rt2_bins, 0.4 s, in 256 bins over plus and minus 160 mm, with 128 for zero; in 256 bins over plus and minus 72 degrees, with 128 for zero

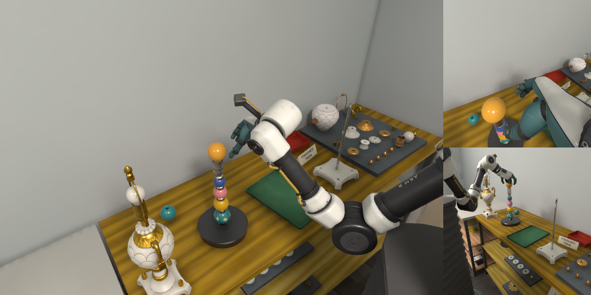R 534 -292 362, 57 11 -81, 18 -98 -1, 70, tips 15 5 124, 23 90 125, 6 90 125, -10 40 66, -21 39 59. Base. Camera 302 373 855, 31 -75 -58, -94 -34 -6

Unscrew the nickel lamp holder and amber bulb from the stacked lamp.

0 151 137 100 125 149 94 74 128 125 128 128 128 128 128 128 128 128 128 128 128 128 128 128 128 128
